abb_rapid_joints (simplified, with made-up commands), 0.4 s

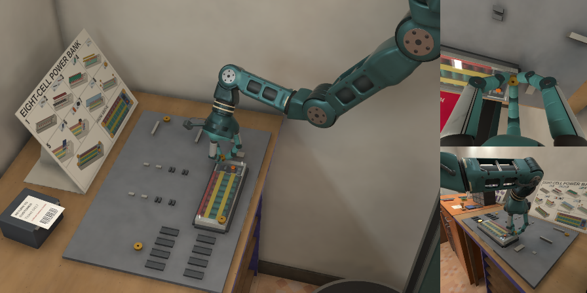R joints 13 28 66 39 -95 91, 535 -39 58, -1 -1 -100, -19 -98 1, 16, tips 0 -17 153, 13 8 152, -14 8 152. Torso joints 835. Base. Camera 146 1149 1267, 23 -69 -68, -95 -31 0
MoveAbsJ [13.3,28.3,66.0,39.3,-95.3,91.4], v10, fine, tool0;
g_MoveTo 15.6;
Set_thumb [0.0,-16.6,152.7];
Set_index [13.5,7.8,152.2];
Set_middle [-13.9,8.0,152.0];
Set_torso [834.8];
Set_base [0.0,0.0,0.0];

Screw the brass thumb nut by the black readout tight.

MoveAbsJ [9.5,16.8,84.6,21.9,-68.2,145.2], v200, fine, tool0;
g_MoveTo 0.9;
Set_thumb [0.0,-4.8,147.3];
Set_index [1.6,-0.2,145.2];
Set_middle [-2.7,-0.1,145.8];
Set_base [0.2,0.0,0.0];
